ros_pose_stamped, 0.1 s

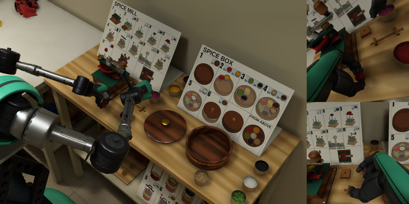R 552 -173 126, 17 66 -73, 97 -25 0, 24, tips 16 20 124, 15 74 125, 6 43 74, -10 40 66, -21 39 59. L 456 -65 38, 0 1 -100, -97 -24 0, 18, tips 15 -31 124, 24 -63 125, 7 -64 125, -10 -42 57, -22 -42 52. Base. Camera -247 -970 1231, 52 45 -72, 66 -75 0
right_pose: {position: {x: 0.5517, y: -0.1729, z: 0.1262}, orientation: {x: -0.737, y: -0.569, z: -0.288, w: 0.225}}
right_gripper: {position: 0.0239}
right_thumb: {thumb_x: 0.0156, thumb_y: 0.0199, thumb_z: 0.1240}
right_index: {index_x: 0.0154, index_y: 0.0743, index_z: 0.1252}
right_middle: {middle_x: 0.0064, middle_y: 0.0434, middle_z: 0.0739}
right_ring: {ring_x: -0.0100, ring_y: 0.0402, ring_z: 0.0661}
right_little: {little_x: -0.0210, little_y: 0.0387, little_z: 0.0594}
left_pose: {position: {x: 0.4562, y: -0.0651, z: 0.0382}, orientation: {x: -0.787, y: 0.616, z: 0.001, w: 0.003}}
left_gripper: {position: 0.0176}
left_thumb: {thumb_x: 0.0151, thumb_y: -0.0310, thumb_z: 0.1239}
left_index: {index_x: 0.0237, index_y: -0.0631, index_z: 0.1254}
left_middle: {middle_x: 0.0067, middle_y: -0.0641, middle_z: 0.1246}
left_ring: {ring_x: -0.0096, ring_y: -0.0416, ring_z: 0.0569}
left_little: {little_x: -0.0217, little_y: -0.0416, little_z: 0.0517}
base: {forward: 0.0000, left: 0.0000, turn_left: 0.000}

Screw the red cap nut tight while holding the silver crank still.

right_pose: {position: {x: 0.5517, y: -0.1728, z: 0.1264}, orientation: {x: -0.737, y: -0.569, z: -0.288, w: 0.225}}
right_gripper: {position: 0.0241}
right_middle: {middle_x: 0.0064, middle_y: 0.0433, middle_z: 0.0737}
right_ring: {ring_x: -0.0100, ring_y: 0.0399, ring_z: 0.0659}
right_little: {little_x: -0.0207, little_y: 0.0387, little_z: 0.0594}
left_pose: {position: {x: 0.4567, y: -0.0602, z: 0.0494}, orientation: {x: -0.789, y: 0.615, z: 0.001, w: 0.003}}
left_gripper: {position: 0.0027}
left_thumb: {thumb_x: 0.0159, thumb_y: -0.0395, thumb_z: 0.1218}
left_index: {index_x: 0.0228, index_y: -0.0578, index_z: 0.1240}
left_middle: {middle_x: 0.0065, middle_y: -0.0597, middle_z: 0.1231}
left_ring: {ring_x: -0.0102, ring_y: -0.0424, ring_z: 0.0561}
left_little: {little_x: -0.0216, little_y: -0.0418, little_z: 0.0510}
